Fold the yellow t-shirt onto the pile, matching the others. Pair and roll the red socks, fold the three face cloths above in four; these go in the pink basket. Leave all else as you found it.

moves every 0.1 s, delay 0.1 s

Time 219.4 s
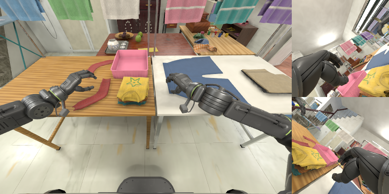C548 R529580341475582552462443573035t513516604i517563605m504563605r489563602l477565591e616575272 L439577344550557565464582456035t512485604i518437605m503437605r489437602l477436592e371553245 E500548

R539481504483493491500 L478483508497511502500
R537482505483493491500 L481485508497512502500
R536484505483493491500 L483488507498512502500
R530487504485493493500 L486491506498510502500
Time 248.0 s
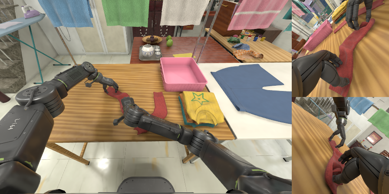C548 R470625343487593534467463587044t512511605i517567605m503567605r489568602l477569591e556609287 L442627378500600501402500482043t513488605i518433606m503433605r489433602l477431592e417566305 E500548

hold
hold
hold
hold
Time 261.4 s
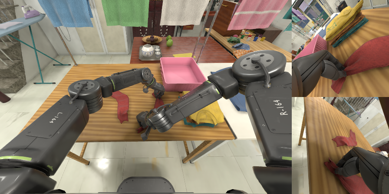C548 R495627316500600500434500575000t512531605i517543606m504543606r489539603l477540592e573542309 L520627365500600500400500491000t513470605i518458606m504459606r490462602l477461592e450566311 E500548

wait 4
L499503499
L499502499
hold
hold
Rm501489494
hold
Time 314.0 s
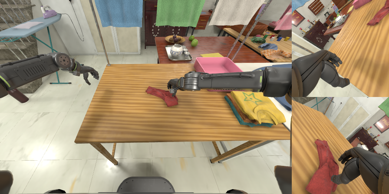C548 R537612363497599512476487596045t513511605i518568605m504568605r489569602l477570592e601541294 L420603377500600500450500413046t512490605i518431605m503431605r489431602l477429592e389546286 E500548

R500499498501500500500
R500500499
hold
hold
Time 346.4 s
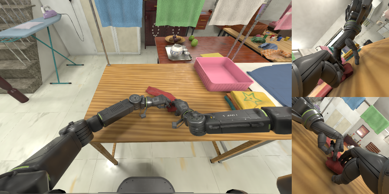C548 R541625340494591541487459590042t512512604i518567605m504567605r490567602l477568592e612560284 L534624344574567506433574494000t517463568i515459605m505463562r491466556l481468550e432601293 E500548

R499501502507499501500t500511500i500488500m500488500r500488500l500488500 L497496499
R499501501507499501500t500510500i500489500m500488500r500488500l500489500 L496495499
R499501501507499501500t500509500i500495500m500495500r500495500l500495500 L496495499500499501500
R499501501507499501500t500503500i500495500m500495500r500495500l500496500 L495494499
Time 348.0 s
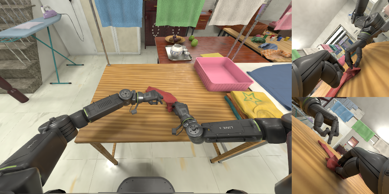C548 R541626342489577563487436576001t513534603i517548605m504547605r490543602l477544592e612569281 L521617345569572509429569492000t517463568i515459605m505463562r491466556l481468550e419594293 E500548

Rt500501500r500499500l500499500
Rt500501500
Rt500499500i500498500
hold
Ri500499500
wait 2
R499498500498500499500 L499499500
R499495501494500499500 L499499501
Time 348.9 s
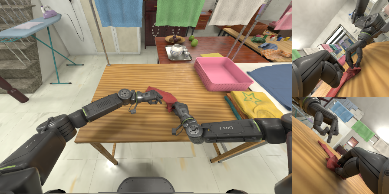C548 R541626342489577563487436575003t513532604i517547605m504547605r490542602l477543592e612569281 L520617345569572509428569491000t517463568i515459605m505463562r491466556l481468550e418593293 E500548

R499492502489500498500 L498499502500499500500
R499489502485499497500 L498498502
R499488502482499496500 L497498502499499501500
R499488501481499496500 L497498502
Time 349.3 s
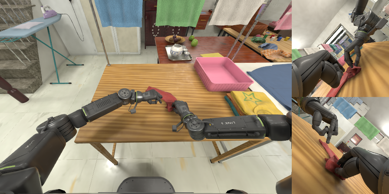C548 R540624343490583554485445582003t513531604i517547605m504547605r490542602l477543592e612566281 L520616346568572510428569491000t517463568i515459605m505463562r491466556l481468550e418593293 E500548

R499489501480500496500 L497498503
R499490502480500497500 L497498503500499501500e499494504
R498491503480500497500 L497498503
R498492504480500497500e492472513 L497498503500499501500
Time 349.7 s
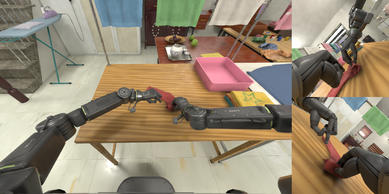C548 R540622343494593536483464592003t513531604i517547605m504547605r490542602l477543592e613559283 L519616347568573510428568490000t517463568i515459605m505463562r491466556l481468550e418592294 E500548

R498492505480500496500 L497498503500499501500
R498492505480500496500 L497498503
R499493506480500496500 L497498503500499501500
R498494506480500496500 L497498503
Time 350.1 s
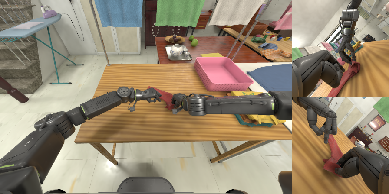C548 R540620344497599515482485597003t513531604i517547605m504547605r490542602l477543592e610550286 L519616348567574510427568489000t517463568i515459605m505463562r491466556l481468550e417591295 E500548

R498495506481500496500 L497497503500499501500
R498496507481500497500 L497497503
R498497507481500497500 L497497502500499501500
R498498507480500497500e479484516 L497498502
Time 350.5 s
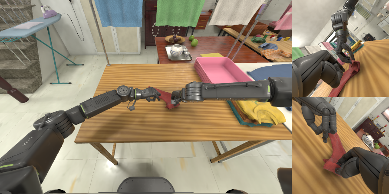C548 R540619346501600494482506598003t513531604i517547605m504547605r490542602l477543592e606544291 L518615349566574511426567489000t517463568i515459605m505463562r491466556l481468550e417590295 E500548

R498498507480500496500 L497498502500499501500
R498499507480500496500 L497498503
R498499507480500496500 L497498503499499501500
R498500507480500497500 L498498503
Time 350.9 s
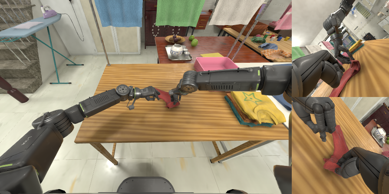C548 R540618348505596473482527595003t513531604i517547605m504547605r490542602l477543592e599540296 L517615351565575511426566488000t517463568i515459605m505463562r491466556l481468550e417589295 E500548

R498500507481500497500 L498498502
R497500507481500497500 L498498502500499501500
R497500507481500496500 L498498502
R497500507481500496500 L497498502
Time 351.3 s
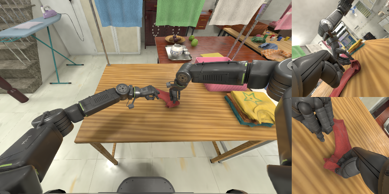C548 R540618350509588454484547587003t513531604i517547605m504547605r490542602l477543592e592540300 L516614352564576511425565487000t517463568i515459605m505463562r491466556l481468550e417588296 E500548

R498500506484500497500 L498498502
R498500505487500498500 L498498502
R499499503492500499500
L499499500500500501500
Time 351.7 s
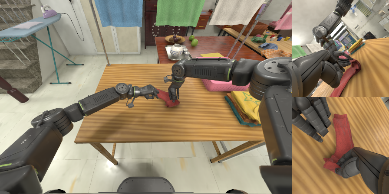C548 R539618351511579439486562577003t513531604i517547605m504547605r490542602l477543592e585544305 L516614352564576511425565486000t517463568i515459605m505463562r491466556l481468550e417587296 E500548

hold
hold
hold
hold
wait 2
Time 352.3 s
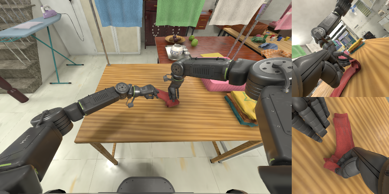C548 R539618352512577437486564576003t513531604i517547605m504547605r490542602l477543592e583544306 L515614353563577511425564486000t517463568i515459605m505463562r491466556l481468550e416587296 E500548

hold
R501499498
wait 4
R499500502498500499500 L500499499500499499500
R499500505495500499500e484504507 L501499499
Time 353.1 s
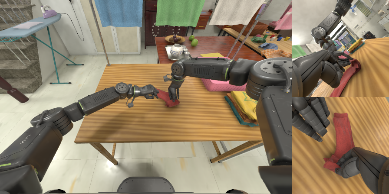C548 R539618351512577437486564576003t513531604i517547605m504547605r490542602l477543592e583544306 L515614353563577511425564486000t517463568i515459605m505463562r491466556l481468550e416587296 E500548

R498501508492499498500e474506511 L501500500500498499500
R497501512490498498500e464505513 L501500501500498499500
R496502513488498497500e456510514 L501500502501498499500
R496502513488498497500e450511514 L502500502501497499500
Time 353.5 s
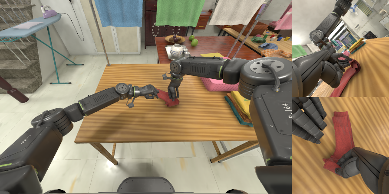C548 R539619354513572432486569571003t513531604i517547605m504547605r490542602l477543592e577545308 L516614353564576512426565485000t517463568i515459605m505463562r491466556l481468550e416587296 E500548

R496503512490498498500e448508511
R496503512493497499500e449508508 L502500501500497499500
R496503511496496499500e454507506 L501499501500497499500e502503500
R496502510e460508503 L502499501e503502500
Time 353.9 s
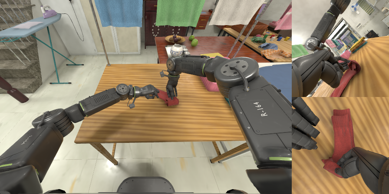C548 R538620357516563424487578562003t513531604i517547605m504547605r490542602l477543592e563548312 L516614354564575514427566483000t517463568i515459605m505463562r491466556l481468550e417588296 E500548

Re472507501 L501499501500498499500e502502500
R498499503501498500500 Le502501500
hold
R500499499
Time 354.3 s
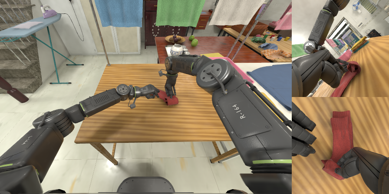C548 R537620360519562424485579560003t513531604i517547605m504547605r490542602l477543592e553549312 L517614355565575516428567482000t517463568i515459605m505463562r491466556l481468550e417588296 E500548

hold
hold
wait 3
R501499497
hold
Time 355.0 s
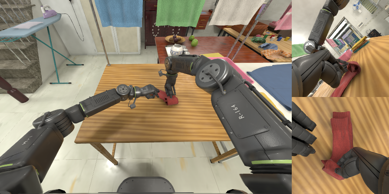C548 R537621360519562424485578560003t513531604i517547605m504547605r490542602l477543592e553549312 L517614355565574516428567481000t517463568i515459605m505463562r491466556l481468550e417588296 E500548

hold
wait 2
L505499498501500500500
L510499497501500499500
L516499496501500498500
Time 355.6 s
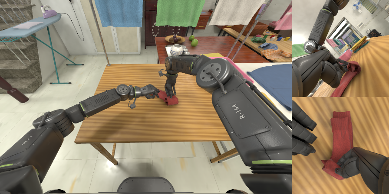C548 R537621360519562424485578560003t513531604i517547605m504547605r490542602l477543592e553548312 L517614355565574516428567481000t517463568i515459605m505463562r491466556l481468550e417588296 E500548

L520499496501500497500
L523498496501500497500
L522499496501500497500
L521498497501500497500
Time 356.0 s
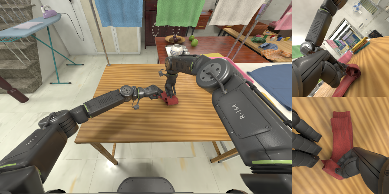C548 R537621360519562424485578560003t513531604i517547605m504547605r490542602l477543592e553548312 L522614354567573517430569482000t517463568i515459605m505463562r491466556l481468550e421590296 E500548

L519499497502500497500
L517500498502500497500
L514504498501500497500
L512509499501500497500
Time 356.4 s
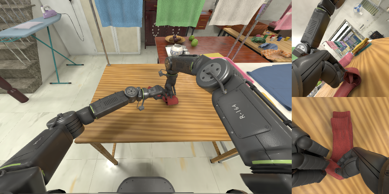C548 R537621360519562424485578560003t513531604i517547605m504547605r490542602l477543592e553548312 L529614353569570518432571483000t517463568i515459605m505463562r491466556l481468550e426593296 E500548

L510514500501500497500e517515494
L508517501501500497500e517515494
L505515501e514513494
L503510500e510509496
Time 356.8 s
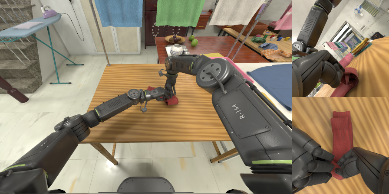C548 R537620360519562424485578560003t513531604i517547605m504547605r490542602l477543592e553548312 L532617354571568518434573484000t517463568i515459605m505463562r491466556l481468550e430597295 E500548

L501505500500499499500e506505497
hold
hold
hold
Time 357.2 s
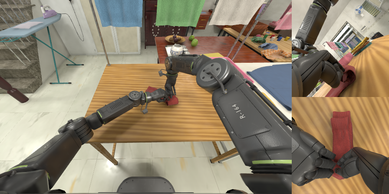C548 R537620360519562424485578560003t513531604i517547605m504547605r490542602l477543592e553548312 L533620354572567518435574484000t517463568i515459605m505463562r491466556l481468550e433599294 E500548

L500499499
Rt500499500
R500498500502501501500t500494501i500505501m500506501r499507501l498507502
R501497502504501501500t500484501i500516501m500512501r499515501l498519502
R501496504505500501500t500479500i500520500m500521500r500524501l500526500
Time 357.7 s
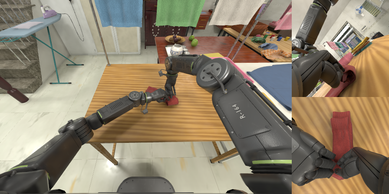C548 R537620360519563425485578561009t513528605i517549606m504549606r489545603l476547593e553548312 L533620354572567519435574484000t517463568i515459605m505463562r491466556l481468550e433599294 E500548

R502495504506500501500i500516499r500523499l501521499e509495499
R502495504506500502500t500490499i500511499m500513499e511496499
R502494504507500502500m500506500l501505499e513495500
R502494504507500502500t500498500l501502499e512494499
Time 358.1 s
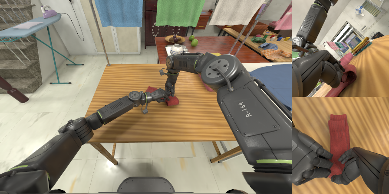C548 R538619362518567428484574565047t513509604i518569605m504569605r489570602l476571593e556546312 L533620354572567519435574484000t517463568i515459605m505463562r491466556l481468550e433599294 E500548

R502494504507500502500e512495499
R502494504507500502500e511496500
R502494504507500502500e513496498
R502494504507500502500
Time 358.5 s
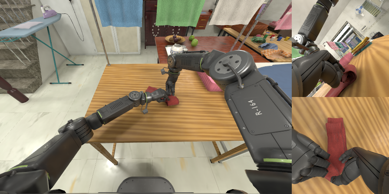C548 R538618364517573434482568571050t513508604i518571605m503571606r489571602l477572592e560543312 L533620354572567519435574484000t517463568i515459605m505463562r491466556l481468550e432599294 E500548

R503494504507500502500
R503494504506500501500
R503493503506500501500e511498498
hold
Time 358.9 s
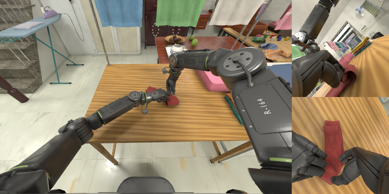C548 R539617366515578439481563575050t513508604i518571605m503571606r489571602l477573592e564541311 L533620354572567519435574484000t517463568i515459605m505463562r491466556l481468550e432599294 E500548

R501496500503500501500
hold
R500499499
hold
